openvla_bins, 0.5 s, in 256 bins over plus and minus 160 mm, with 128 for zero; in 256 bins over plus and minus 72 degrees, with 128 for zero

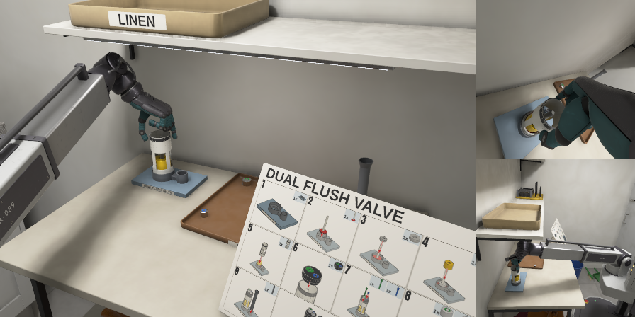R -221 -66 1293, 1 90 44, 100 -5 7, 40, tips 15 5 122, 15 88 122, 7 33 77, -8 28 69, -17 30 60. Base. Camera 661, -1 -90 -44

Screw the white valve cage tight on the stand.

127 128 129 126 35 82 109 128 129 127 128 127 128 127 129 133 128 129 132 128 129 132 128 128 128
